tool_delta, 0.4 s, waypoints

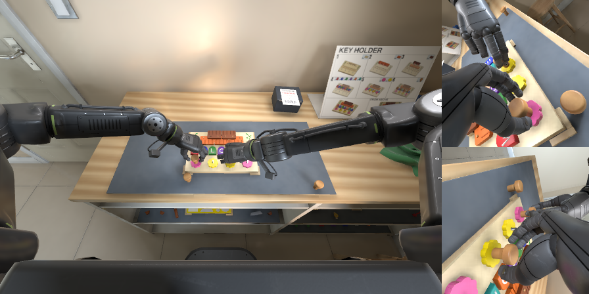R 36 505 315, -6 87 49, -99 0 -12, 33, tips 13 16 104, 20 62 106, 5 63 105, -8 34 54, -18 33 49. L -94 506 315, -2 100 0, -100 -2 -3, 29, tips 13 -18 104, 20 -60 105, 5 -61 105, -8 -34 55, -18 -33 50. Base. Head 0 54. Camera 570, 0 81 59, 100 0 0

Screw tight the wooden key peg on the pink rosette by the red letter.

R501499500487484480499t500500500i500501500m500500500r500500502l500500501 L501499498502500530499t500500500i500500500r500500500l500500500 B500500500
